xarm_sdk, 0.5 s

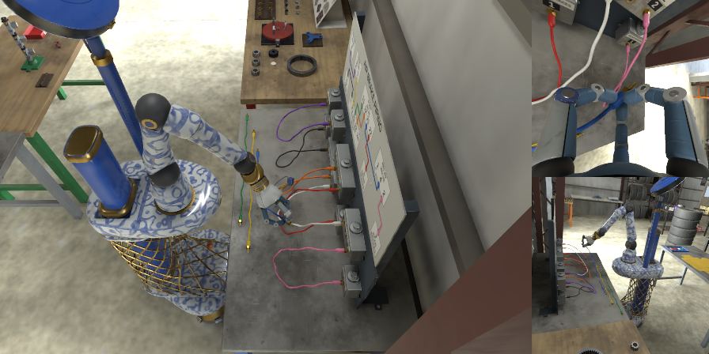R 496 -153 238, 55 -48 -68, -39 -87 29, 11, tips 0 -14 132, 12 7 129, -10 9 133. Base. Camera 475 -745 1305, -4 59 -81, 100 3 -3
arm.set_servo_cartesian([495.8, -153.3, 237.6, 156.8, -42.0, -8.3])
arm.set_gripper_position(66)
arm.move_thumb(0.0, -13.7, 131.9)
arm.move_index(11.7, 6.6, 128.7)
arm.move_middle(-10.5, 8.7, 132.6)
base.move(0.0, 0.0, 0.0)

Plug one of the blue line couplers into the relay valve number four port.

arm.set_servo_cartesian([554.8, -177.2, 239.6, 172.9, -45.4, -1.3])
arm.set_gripper_position(0)
arm.move_thumb(0.0, -7.8, 128.0)
arm.move_index(11.3, 6.5, 129.4)
arm.move_middle(-4.5, 1.7, 126.6)
base.move(0.1, 0.0, 0.0)
